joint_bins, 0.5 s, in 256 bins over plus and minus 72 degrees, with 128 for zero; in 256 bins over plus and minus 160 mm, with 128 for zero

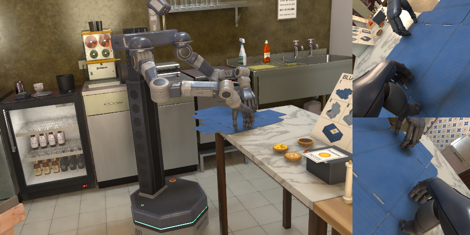R joints 34 68 -82 59 97 -62 -57, 585 -129 837, 0 0 -100, 31 95 0, 53, tips 16 12 124, 21 81 125, 4 80 125, -12 81 122, -28 84 109. L joints 46 51 -75 87 64 -65 -26, 523 116 837, 2 0 -100, -56 83 -1, 54, tips 11 -12 124, 21 -82 125, 4 -81 125, -12 -81 122, -27 -83 109. Torso joints 558. Base. Camera 1130 -1536 1335, -53 80 -28, 85 53 -8

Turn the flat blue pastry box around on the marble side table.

102 134 137 89 140 109 89 146 127 129 128 128 128 128 129 130 128 128 128 128 128 128 128 144 114 115 155 93 124 170 137 131 128 128 128 128 128 128 128 128 128 128 128 128 128 128 127 128 128 128
